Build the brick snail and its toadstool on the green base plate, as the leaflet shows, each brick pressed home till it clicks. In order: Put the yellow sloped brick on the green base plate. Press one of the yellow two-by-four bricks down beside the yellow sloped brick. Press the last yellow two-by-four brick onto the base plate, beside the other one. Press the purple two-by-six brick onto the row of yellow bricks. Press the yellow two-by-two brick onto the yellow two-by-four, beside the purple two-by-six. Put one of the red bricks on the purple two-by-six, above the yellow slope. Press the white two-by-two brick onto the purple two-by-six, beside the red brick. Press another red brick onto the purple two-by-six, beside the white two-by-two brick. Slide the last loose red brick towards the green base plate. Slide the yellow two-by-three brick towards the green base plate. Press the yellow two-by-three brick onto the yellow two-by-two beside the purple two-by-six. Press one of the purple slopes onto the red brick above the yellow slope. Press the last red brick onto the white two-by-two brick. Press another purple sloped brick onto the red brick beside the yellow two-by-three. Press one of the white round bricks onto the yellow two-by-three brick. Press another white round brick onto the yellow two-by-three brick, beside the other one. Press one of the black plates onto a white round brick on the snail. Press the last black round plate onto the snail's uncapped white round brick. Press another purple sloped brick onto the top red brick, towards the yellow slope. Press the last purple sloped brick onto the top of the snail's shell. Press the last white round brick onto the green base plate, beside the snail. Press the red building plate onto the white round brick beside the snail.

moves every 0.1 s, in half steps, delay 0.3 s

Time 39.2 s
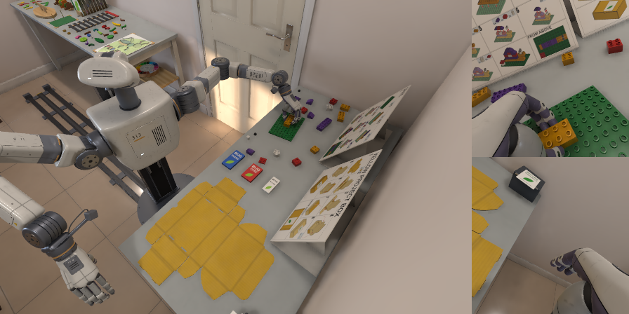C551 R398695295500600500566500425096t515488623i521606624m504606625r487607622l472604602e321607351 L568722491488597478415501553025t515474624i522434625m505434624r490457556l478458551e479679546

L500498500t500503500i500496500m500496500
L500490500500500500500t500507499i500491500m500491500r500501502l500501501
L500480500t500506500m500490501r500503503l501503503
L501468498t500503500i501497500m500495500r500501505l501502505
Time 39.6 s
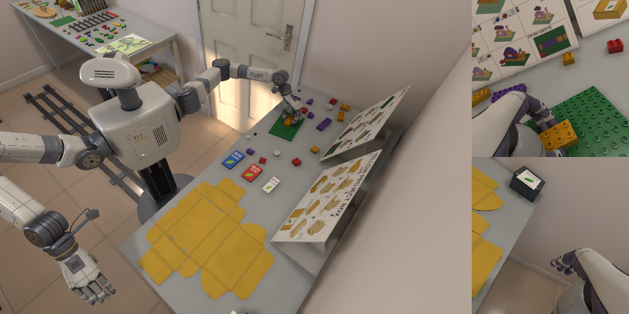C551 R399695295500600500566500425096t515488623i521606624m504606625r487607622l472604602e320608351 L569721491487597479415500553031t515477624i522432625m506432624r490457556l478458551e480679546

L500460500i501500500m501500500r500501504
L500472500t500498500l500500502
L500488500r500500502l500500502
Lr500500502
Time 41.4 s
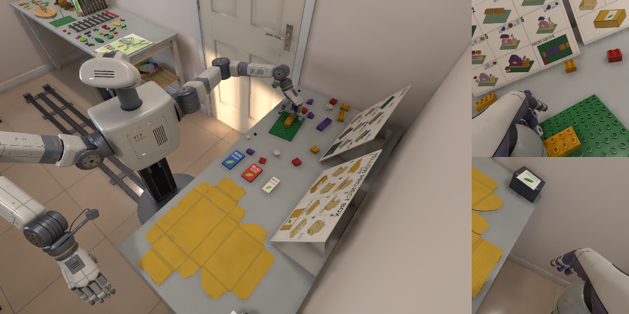C551 R399695295500600500566500425096t515488623i521606624m504606625r487607622l472604602e320607351 L569714491487597479415500553071t515512623i515395624m506457577r490460566l479461560e480678546

L585484507525494486500t500491500
L604492508530492481500t500489499i500509499
L610498508534490481500t500494500i500512500
L612502508534490481500t500496500i500506500
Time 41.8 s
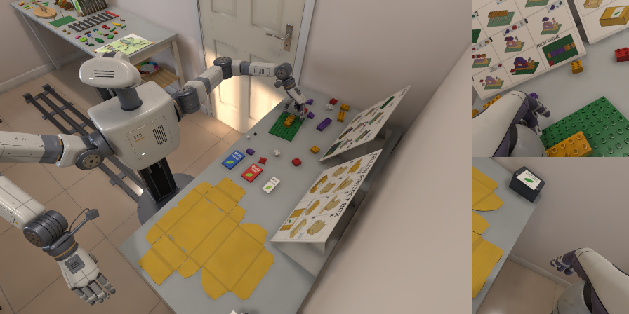C551 R399695295500600500566500425096t515488623i521606624m504606625r487607622l472604602e321607351 L577711492492599486414500551048t515496625i515410626m506456574r490460566l479461560e488674542

L614504509534490481500t500497500i500505500
L616506509536490481500i500503500
L613508511536490481500t500497500
L611510510536490483500t500498500i500503500
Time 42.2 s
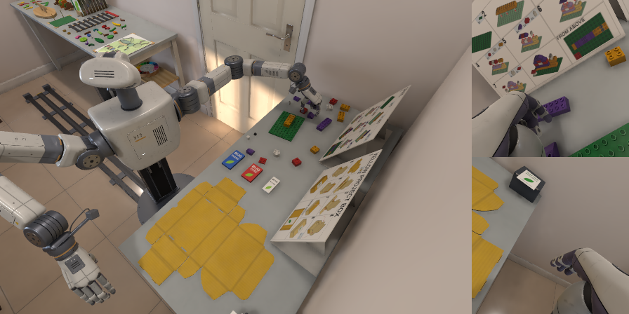C551 R399695295500600500566500425096t515488623i521606624m504606625r487607622l472604602e321607351 L602711495506599512411500545035t515487624i515419625m506456574r490460566l479461560e503670532

L607514509533492484500t501490499i501511499m500500498r500499498l500500498
L598516506531492486500t500497500i500504500m500501500r499500500l500500499
L585518507528494487500t500501500i500497500m500500501r500500501l500500501e553498400
L564520508524494490500l500500501
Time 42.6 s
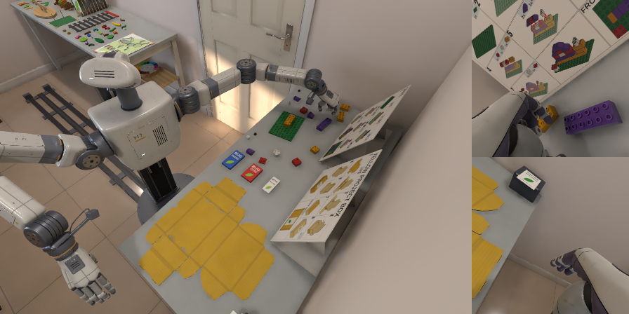C551 R399695295500600500566500425096t515488623i521606624m504606625r487607622l472604602e321607351 L622712498514593533408499540030t515484624i515423625m506456574r490460566l479461560e518668515

L542524505515496492500
L522522504508498494500
hold
L501502502
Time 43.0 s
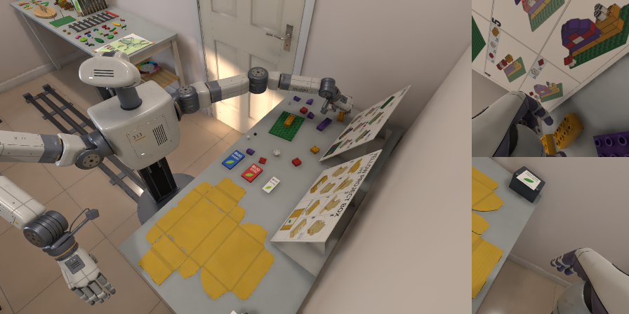C551 R399695295500600500566500425096t515488623i521606624m504606625r487607622l472604602e321606351 L638716500518585550407499536029t515483624i515423625m506456574r490460566l479461560e527668497

hold
hold
L500516500t500494500i500504500
L502530501
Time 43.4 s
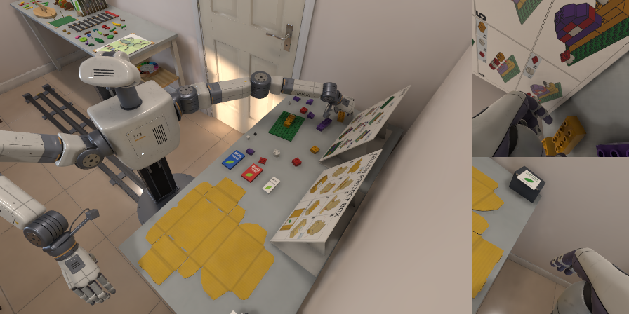C551 R399695295500600500566500425096t515488623i521606624m504606625r487607622l472604602e321606351 L639718500520584551406500535029t515484624i515422625m506456575r490460566l479461560e527669496

L502530501i500504500
L501518498t500497500i500504500
Li500502500
L500502500t501487498i501512498m500500498r500500498l500500498
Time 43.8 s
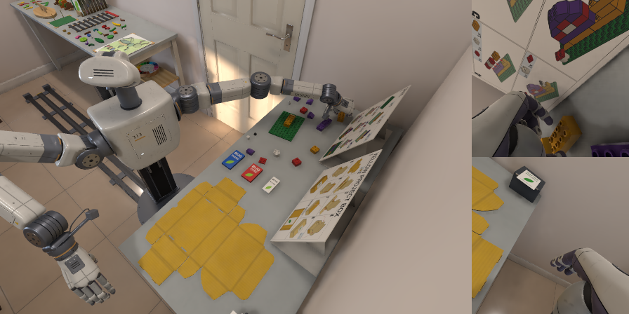C551 R399695295500600500566500425096t515488623i521606624m504606625r487607622l472604602e321606351 L640721500520584551406500535023t515479624i515426625m506456575r490460566l479461560e527671495

Lt500496499i500504499m500500499r500500499l501500500
L500502500t501487497i501513497m500500497r500500498l500500498
Lt500503501i499499501m500500501r500500501l500500501
Lt500502501i499498501
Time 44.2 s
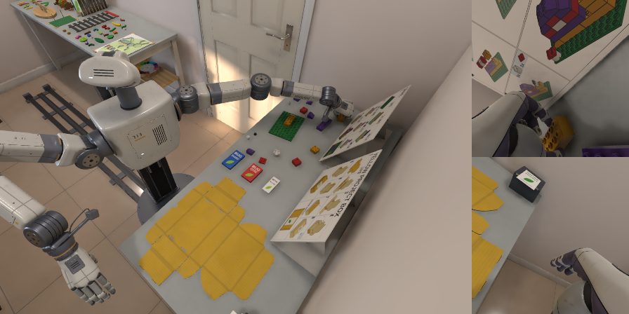C551 R399695295500600500566500425096t515488623i521606624m504606625r487607622l472604602e321606351 L640723500520584551407500535015t515474624i516431625m506456573r490460565l479461559e528671494

Lt501491498i501509498m500500501r499500500l501500500
Lt503472491i504526491m500500497r500500497l500500498
Lt504460482i506538482r500500497l501500497
Lt504460481i506539481m500500497r500500497
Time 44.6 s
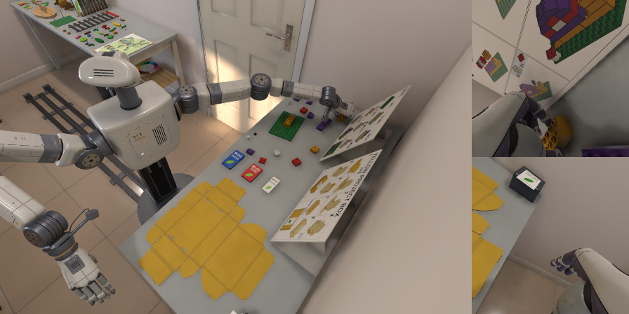C551 R399695295500600500566500425096t515488623i521606624m504606625r487607622l472604602e321606351 L640723500520584551407500536016t515474624i515431625m506456574r490460566l479461559e527671495

L494488498i506539481m500500497r500500497l501499498
L487466496m500500497l500500498
L467450491500502500500t506462482m500500497r500500497l500500498
L441448481499504502500m500500497l500500498
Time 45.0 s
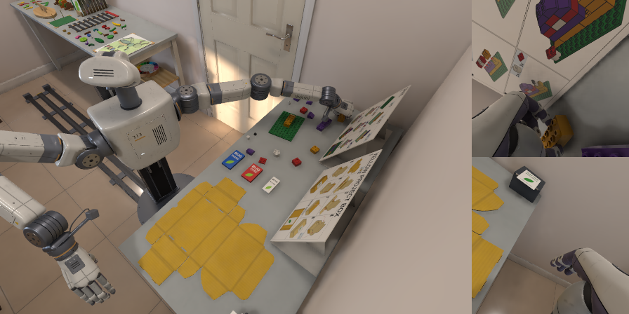C551 R399695295500600500566500425096t515488623i521606624m504606625r487607622l472604602e321606351 L639723500520584551406500535012t514471624i516431625m506456570r490460562l479461556e527671495

L420456476499506502500m500500497r500499497l500499498
L406464472500506500500
L398472470500506500500m500499498l500499498
L395476469499506502500m500499498r499499499e445512572
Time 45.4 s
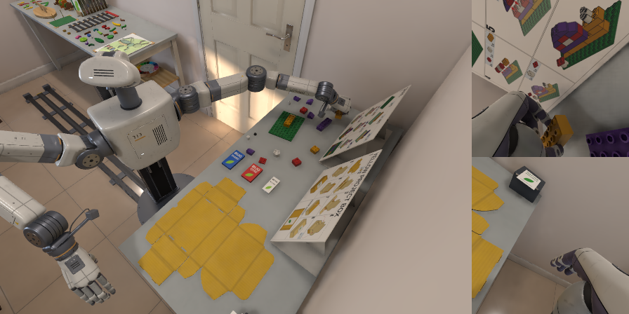C551 R399695295500600500566500425096t515488623i521606624m504606625r487607622l472604602e321606351 L629713497521584550407500538012t515471624i515432625m506456566r490460559l479460553e520667511

Re495512503 L393482468499506502500e448518560
L393486468499506502500e448518552
L393490466499506502500r500499499l500499499
L391498466499506502500
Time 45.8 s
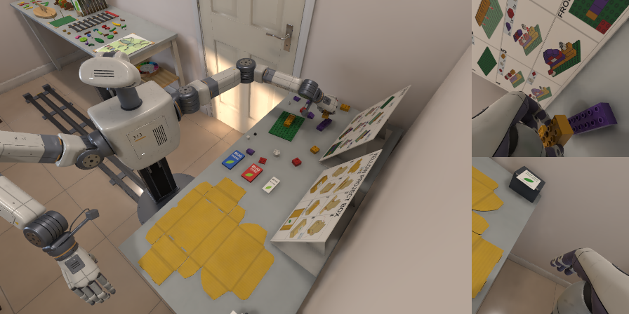C551 R399695295500600500566500425096t515488623i521606624m504606625r487607622l472604602e320608351 L608708491523584550409500542013t515471624i515432625m506455563r490459557l478459551e509669526

L391502466499506502500
L393504468499506502500
L396510469499506502500e464514525
L400518470499506504500
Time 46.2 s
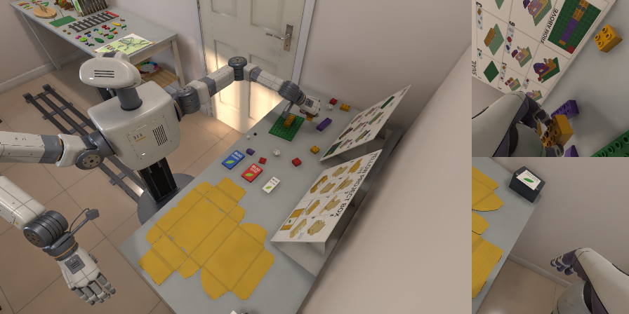C551 R399695295500600500566500425096t515488623i521606624m504606625r487607622l472604602e320607351 L587707484526584548411501546013t515471624i515432625m506455563r490458556l478458551e499671535

L411524471499506504500
L425532477
L447536483499504502500
L469538491
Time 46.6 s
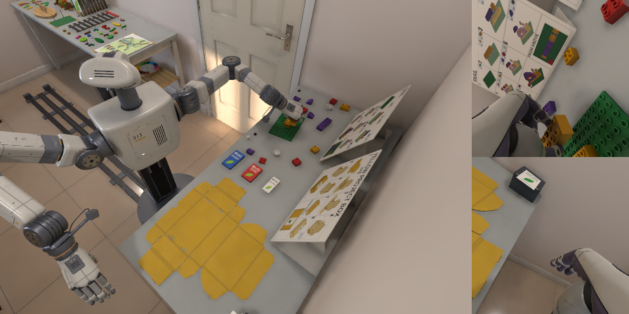C551 R399695295500600500566500425096t515488623i521606624m504606625r487607622l472604602e321607351 L565710477527584546413501550013t515471624i515432625m506455563r490458556l478458551e492673540

L487534496
L496522499
L501512498
L500504500
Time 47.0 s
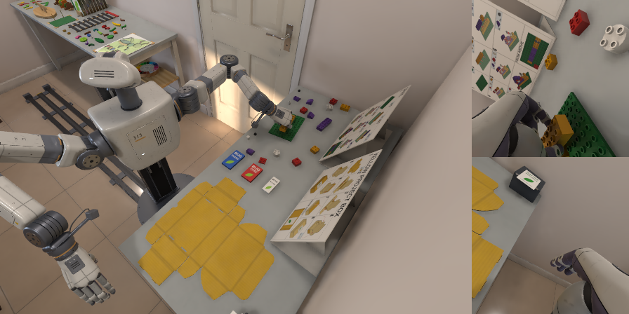C551 R399695295500600500566500425096t515488623i521606624m504606625r487607622l472604602e321607351 L559716475528584546414500551013t515471624i515432625m506455563r490458556l478458551e490672541

hold
hold
hold
L501508504502500499500
L502516509505500497500
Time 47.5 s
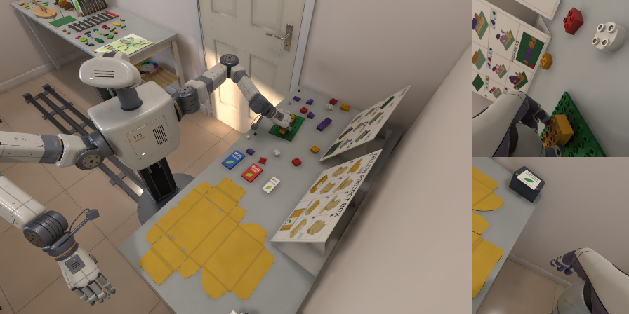C551 R399695295500600500566500425096t515488623i521606624m504606625r487607622l472604602e321607351 L559718475527585546414500551013t515471624i515432625m506455563r490458556l478458551e490672541

L502518507
L503512503
hold
L499504502
hold
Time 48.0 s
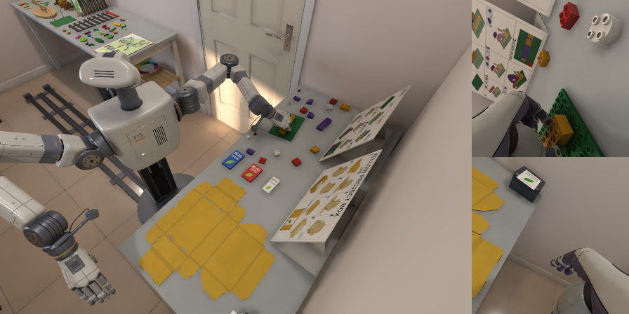C551 R399695295500600500566500425096t515488623i521606624m504606625r487607622l472604602e321607351 L559721476528583548414500551013t515471624i515432625m506455563r490458556l478458551e490672541

L498504501
hold
L499504504
L499504502
L499510502
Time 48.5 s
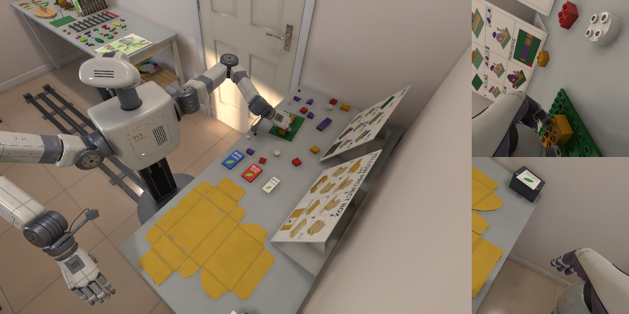C551 R399695295500600500566500425096t515488623i521606624m504606625r487607622l472604602e321607351 L559721477529583548414500551013t515471624i515432625m506455563r490458556l478458551e490672541

L501524504501500502500
L500538508503500505500e499504502
L499538510
L501530511501498504500
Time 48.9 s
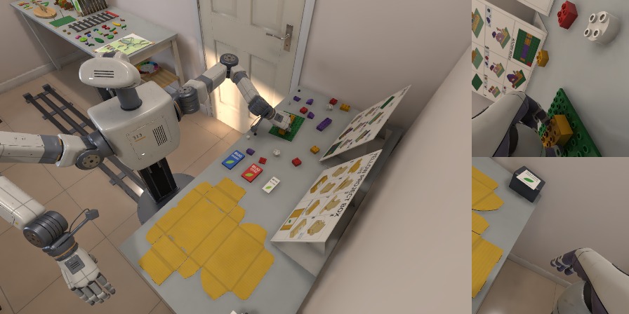C551 R399695295500600500566500425096t515488623i521606624m504606625r487607622l472604602e321607351 L559721477529583548414501551013t514471624i515432625m506455563r490458556l478458551e490671541

hold
hold
L505514505499500502500t506471488i506532488r500499500
L506502502t502490497i502512498
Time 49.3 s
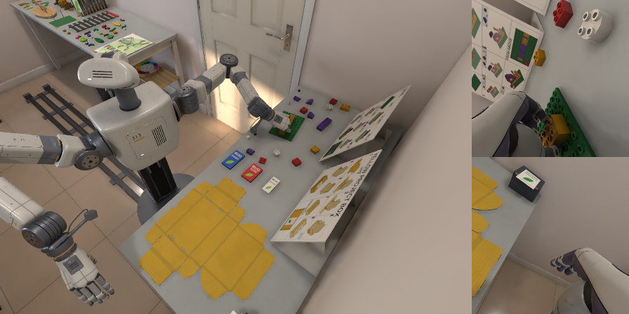C551 R398695295500600500566500425096t515488623i521606624m504606625r487607622l472604602e321607351 L559723477529583548414500551012t512469623i514430625m506455563r490458556l478458551e490672541

L504500501t500501500i500499500r500501500
L504498501t500502500i500496500r500501500
L500492500t500504500i500495500
L500480500t501509500i500494500m500501505r500501504l500502504
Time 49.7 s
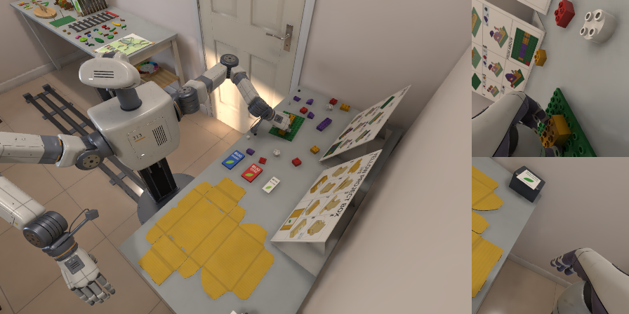C551 R399695295500600500566500425096t515488623i521606624m504606625r487607622l472604602e320608351 L559722477528583548414500550014t512472623i514430625m506455563r490457556l478458551e490672541

L500466500t502509501i501496501m500502507l500501503
L500460500t502505501i501501500m500502507r500501507l501502505
L500470500m500500506
Lm500499504r500500504l500500502
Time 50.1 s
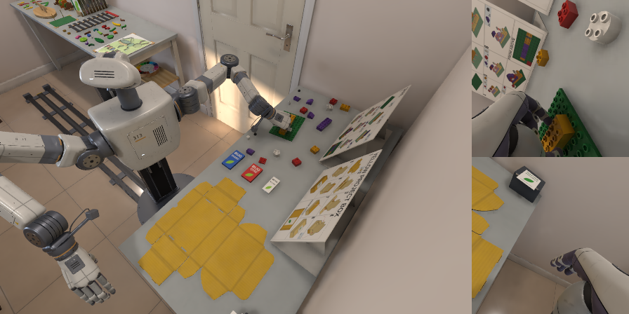C551 R399695295500600500566500425096t515488623i521606624m504606625r487607622l472604602e320608351 L559719477528583548414500551025t513479624i514423625m506457567r490459559l478460553e490672541

Li500501500m500499503r500500502l500500502
Lr500500502
hold
Lt500501500i500498501m500500501l500500501
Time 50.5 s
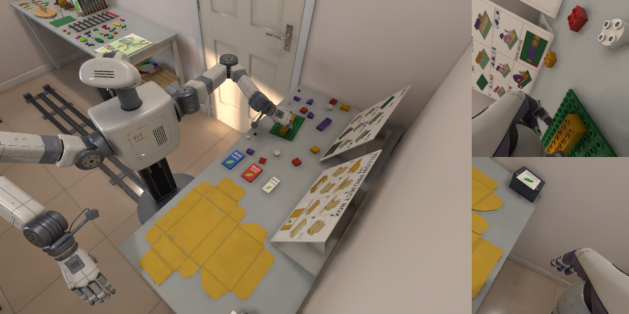C551 R399695295500600500566500425096t515488623i521606624m504606625r487607622l472604602e320608351 L559715477528583548414500551025t514481624i515426625m506457574r490460565l478461557e490672541

Lt500508502i501491502m499499512
Lt500519502i503482502m498487534
Lt501526499i505478499m498458546l501500501
Lt501523497i504482498m499446537
Li506487497m502452516
Li504493498m502474502l500500501
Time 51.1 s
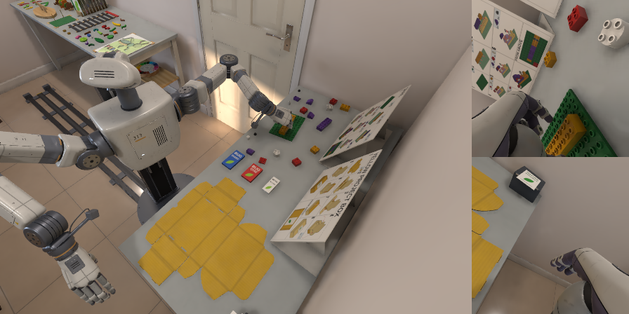C551 R399695295500600500566500425096t515488623i521606624m504606625r487607622l472604602e320608351 L559715477528583548414500551048t514494627i517411627m505451599r490460566l478461558e490672541

Lm502489499
hold
hold
hold
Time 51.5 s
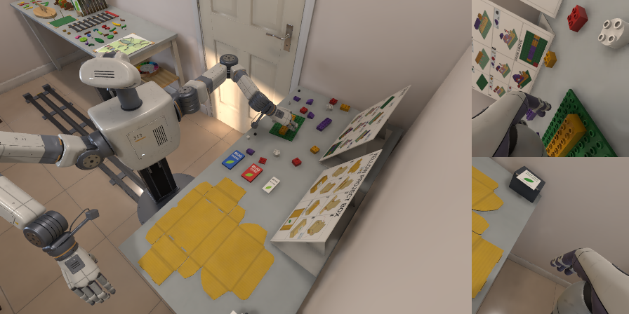C551 R399695295500600500566500425096t515488623i521606624m504606625r487607622l472604602e320608351 L559715477528583548414500551096t515512623i523398626m506396625r490460566l479461559e490672541

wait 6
L517488505496504501500t500486501i500507499m500510500
L541476509490506506500t500483501i500509499m500513500
L570476515482510512500t500485500i500509499m500512500e503510497
L593486518477514516500t500487500i501511500m500512500e515510490
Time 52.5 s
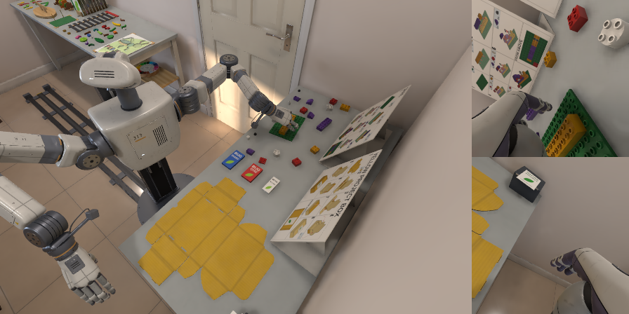C551 R399695295500600500566500425096t515488623i521606624m504606625r487607622l472604602e320608351 L560714477528584547414500551096t515509624i523399626m507396625r490460566l479461560e490672542

L606494521472514517500t500487500i501514500m500512500e523504486
L610498522472514517500t500493500i500513500m500512500e536498477
L611500525472516519500t500496500i500505500m500505500e549494466
L610504524474516520500t500498500i500502500m500505500
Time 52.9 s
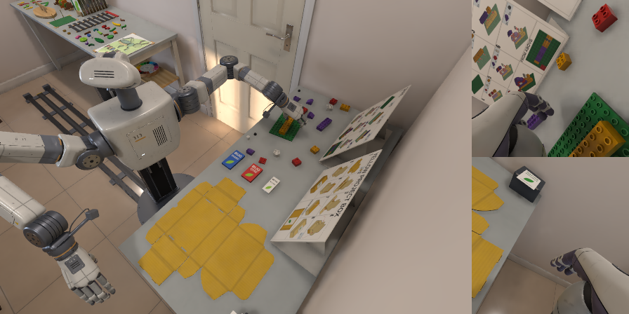C551 R399695295500600500566500425096t515488623i521606624m504606625r487607622l472604602e320608351 L580711480521593530419499559055t515487624i524418625m506416625r490460566l479461560e492674540

L604508521476514520500t500494500i500503500l500500499
L598510519478512519500t500498500i500501500l501500500
L584512517483512516500t500492499i499505499m500504499r500500499l500500499
L572516516486510513500t500502500i500499500m500501500r500500501l500500501
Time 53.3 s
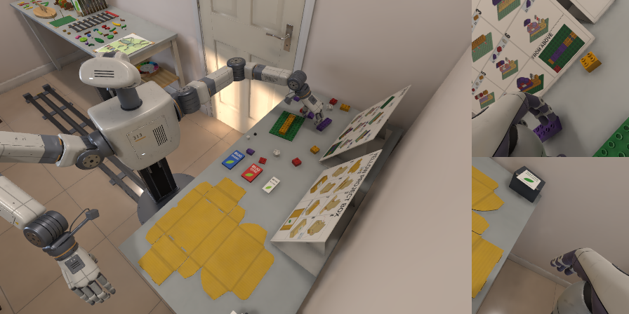C551 R399695295500600500566500425096t515488623i521606624m504606625r487607622l472604602e321607351 L599712484510599512425499567047t515484624i524422625m506421625r490460566l479461560e504671531

L549520511490506507500
L529522508493502504500m500498501r500500501
L513516506
Ll500500499
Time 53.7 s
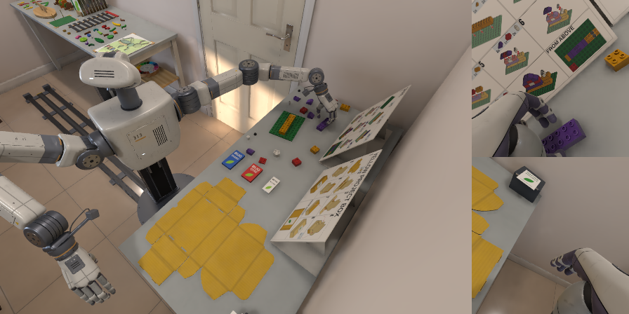C551 R399695295500600500566500425096t515488623i521606624m504606625r487607622l472604602e321607351 L613715486501600501430500572044t515482624i524423625m506423625r490460566l479461560e517667516

hold
hold
L499518502t500495500i500505500m500506500
L499534502
L499534502i500505500m500506499
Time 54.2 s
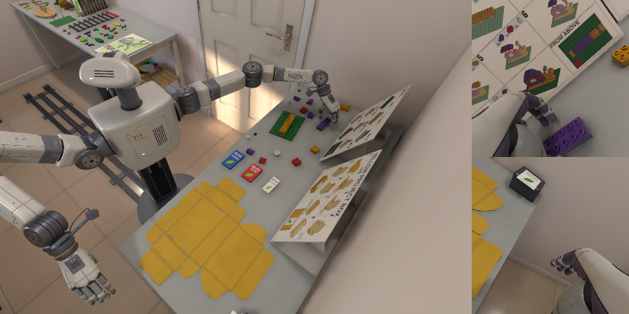C551 R399695295500600500566500425096t515488623i521606624m504606625r487607622l472604602e321607351 L614717487500600500430500572047t515484624i524423625m506422626r490460567l478461559e519667513

L500520500t500496500i500505500m500506500
Li500505500m500505500
Lt500497500i500505500m500505500
L500500500t499496500i500505500m500505500
